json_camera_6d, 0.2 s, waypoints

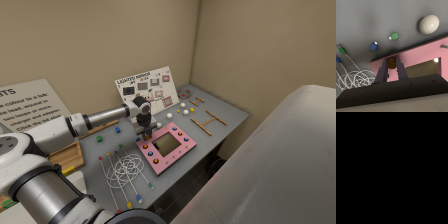R -115 140 644, 0 75 66, 85 -34 40, 23. Base. Head -38 40. Camera 574, 0 -76 -65
{"arm": {"position": [-0.115, 0.140, 0.644], "rotation": [-0.522, -0.562, 0.642, 0.853, -0.341, 0.396], "gripper": 0.023}, "base": [0.000, 0.000, 0.000], "head": [-0.665, 0.706]}

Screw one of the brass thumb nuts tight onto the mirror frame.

{"arm": {"position": [-0.115, 0.141, 0.643], "rotation": [0.001, -0.653, 0.758, 1.000, 0.007, 0.005], "gripper": 0.014}, "base": [0.000, 0.000, 0.000], "head": [-0.665, 0.706]}
